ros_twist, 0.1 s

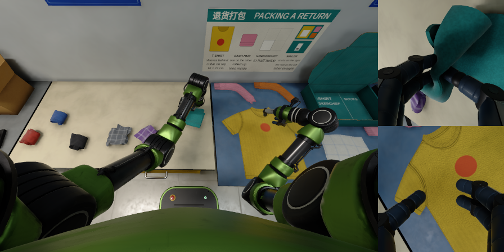R 483 -408 973, 42 -1 -91, -46 -86 -21, 39, tips 0 -28 145, 12 28 147, -12 27 146. L 606 31 886, 17 58 -80, -23 -76 -60, 1, tips 0 7 142, 12 -11 146, -12 -11 146. Base. Head 0 62. Camera 98 -2 1615, 47 0 -88, 0 -100 0

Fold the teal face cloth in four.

right_twist: {linear: {x: 0.000, y: 0.000, z: 0.000}, angular: {x: 0.00, y: 0.00, z: 0.00}}
right_gripper: {position: 0.038}
right_thumb: {thumb_x: 0.000, thumb_y: 0.000, thumb_z: 0.000}
right_index: {index_x: 0.000, index_y: 0.000, index_z: 0.000}
right_middle: {middle_x: 0.000, middle_y: 0.000, middle_z: 0.000}
left_twist: {linear: {x: -0.019, y: -0.073, z: -0.017}, angular: {x: 0.45, y: -0.12, z: 0.01}}
left_gripper: {position: 0.000}
left_thumb: {thumb_x: 0.000, thumb_y: 0.000, thumb_z: 0.000}
left_index: {index_x: 0.000, index_y: 0.000, index_z: 0.000}
left_middle: {middle_x: 0.000, middle_y: 0.000, middle_z: 0.000}
cmd_vel: {linear: {x: 0.000, y: 0.000}, angular: {z: 0.00}}
head: {pan: 0.00, tilt: 0.00}
